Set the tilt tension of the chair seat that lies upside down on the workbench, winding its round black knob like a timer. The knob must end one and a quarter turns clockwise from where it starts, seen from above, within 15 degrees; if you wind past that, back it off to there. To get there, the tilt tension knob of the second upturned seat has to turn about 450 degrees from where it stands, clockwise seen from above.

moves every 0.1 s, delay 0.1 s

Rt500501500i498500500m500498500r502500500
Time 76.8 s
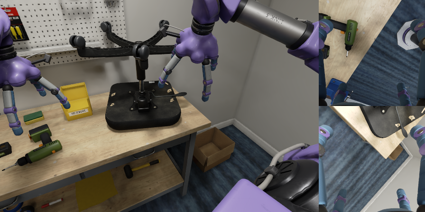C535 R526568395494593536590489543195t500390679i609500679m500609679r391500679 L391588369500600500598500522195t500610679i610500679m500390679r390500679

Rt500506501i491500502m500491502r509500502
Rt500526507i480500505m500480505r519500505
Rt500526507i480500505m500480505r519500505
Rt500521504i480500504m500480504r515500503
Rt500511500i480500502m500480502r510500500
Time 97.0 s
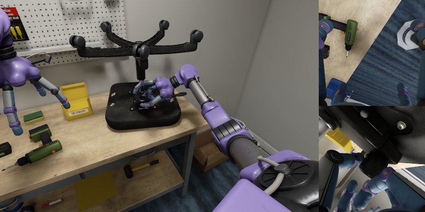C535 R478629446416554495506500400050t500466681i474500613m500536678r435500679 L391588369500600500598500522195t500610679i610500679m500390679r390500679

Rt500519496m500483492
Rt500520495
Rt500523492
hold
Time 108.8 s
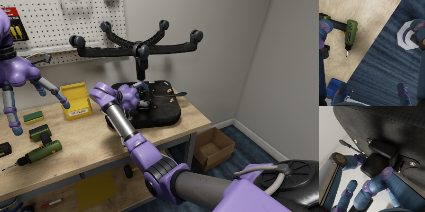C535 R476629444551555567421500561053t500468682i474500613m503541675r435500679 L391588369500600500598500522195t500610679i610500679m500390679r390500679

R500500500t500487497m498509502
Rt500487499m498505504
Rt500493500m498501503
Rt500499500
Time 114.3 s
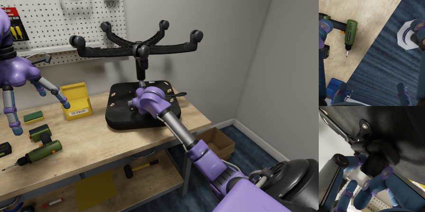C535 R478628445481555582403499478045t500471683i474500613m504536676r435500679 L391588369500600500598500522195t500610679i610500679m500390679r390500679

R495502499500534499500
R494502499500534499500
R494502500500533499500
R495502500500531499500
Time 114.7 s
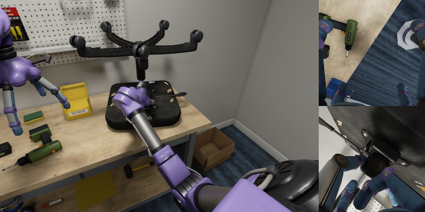C535 R477628444519555581403499523045t500471683i474500613m504536676r435500679 L391588369500600500598500522195t500610679i610500679m500390679r390500679

R495502501500529499500
R495501501500524499500
R497501501500518499500
R498501500500511500500
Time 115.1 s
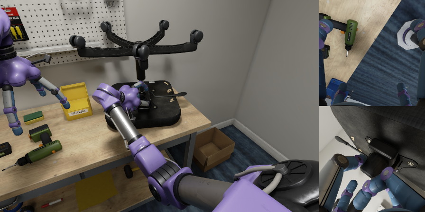C535 R476628444547555569417500556045t500471683i474500613m504536675r435500679 L391588369500600500598500522195t500610679i610500679m500390679r390500679

hold
hold
Rt500517492m497487496
Rt500489498m500508499
hold
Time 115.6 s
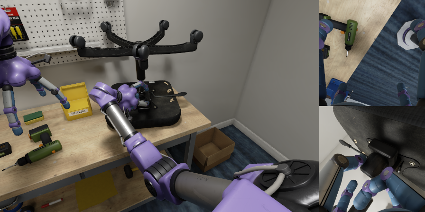C535 R476628444551555567421500561046t500471683i474500613m504536676r435500679 L391588369500600500598500522195t500610679i610500679m500390679r390500679

Rt500489497m500508498
Rt500487498m499512501
R500499500500501500500t500486499m498509503
Rt500491500m498504504
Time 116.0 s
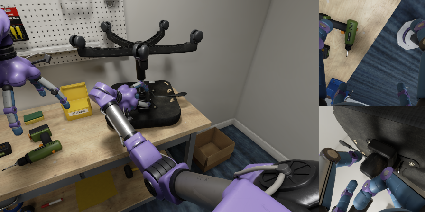C535 R476629444551555566421500561069t500457680i474500613m503545674r435500679 L391588369500600500598500522195t500610679i610500679m500390679r390500679

R500500500t500498500m498501503
hold
Rt500502499m499499501
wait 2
R495500495500497500500t500489500i533500545m500511500r505500500
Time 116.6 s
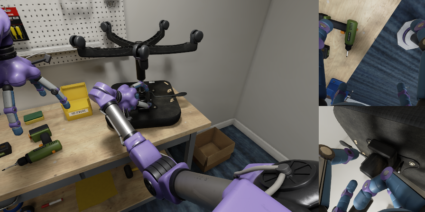C535 R476629444552555566421500562080t500450679i474500613m500550679r435500679 L391588369500600500598500522195t500610679i610500679m500390679r390500679

R491499490500493500500t500477500i589500565m500523500r493500500
R489497483500491500500t500468500i595500555m500532500r480500500
R491496479500490500500t500466500i599500527m500536500r468500500
R492494477500489500500t500464499i573500502m500538499r463500499
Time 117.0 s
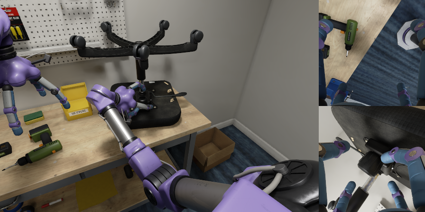C535 R472627439545555571416500554135t500421679i553500679m500576680r423500680 L391588369500600500598500522195t500610679i610500679m500390679r390500679

R494490476500488499500t500477500i542500498m500527499r473500499
R495489474500488500500i529500496
R498489474500489500500t500494500i521499495
R500483473500489500500i504500499
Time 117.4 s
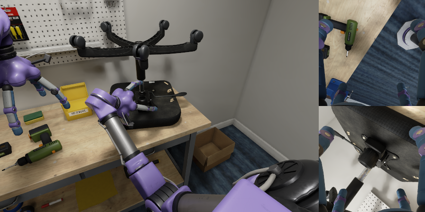C535 R469623428532555577407500538195t500392679i611500679m500609679r390500679 L391588369500600500598500522195t500610679i610500679m500390679r390500679

R502481474500489499500t500498499i498500500
R503480476500490500500t500501500i496500501
R504481478500492500500
R504484483500494500500
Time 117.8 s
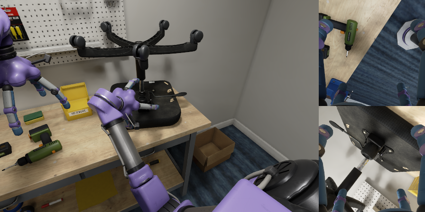C535 R470615418519555582403500523195t500390679i610500679m500609679r390500679 L391588369500600500598500522195t500610679i610500679m500390679r390500679

R504488488500495500500
R503493494
hold
hold
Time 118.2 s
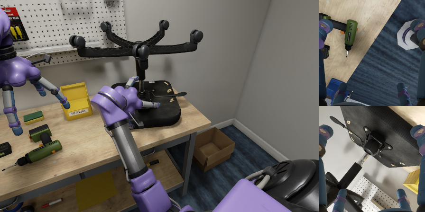C535 R471610413514555583401500517195t500390679i610500679m500609679r390500679 L391588369500600500598500522195t500610679i610500679m500390679r390500679

hold
hold
hold
hold
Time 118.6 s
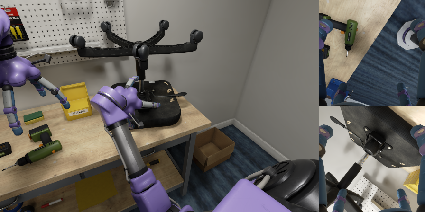C535 R471611413514555583401500517195t500390679i610500679m500609679r390500679 L391588369500600500598500522195t500610679i610500679m500390679r390500679

hold
hold
hold
hold
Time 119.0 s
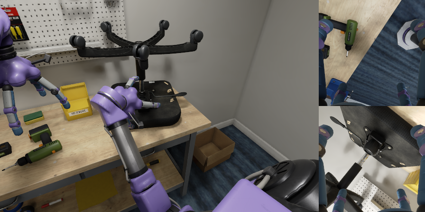C535 R471611413514555583401500517195t500390679i610500679m500609679r390500679 L391588369500600500598500522195t500610679i610500679m500390679r390500679

done
